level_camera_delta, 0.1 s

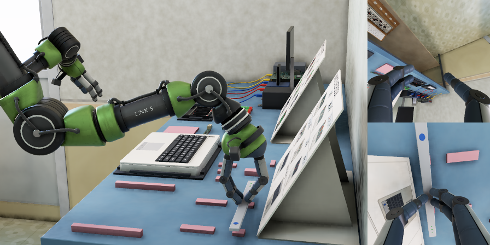R 113 447 1088, 0 100 0, -97 0 25, 2, tips 0 -10 146, 12 10 148, -12 10 147. L -317 365 1800, 39 83 41, -64 -8 77, 59, tips 0 39 146, 12 -37 147, -12 -37 147. Base. Camera 503, -1 26 97, 100 3 0

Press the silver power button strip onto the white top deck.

R498482536500500500498t500517492i500486494m500486493 L500500500500500500501t500501500i500500500m500500500 B500500500
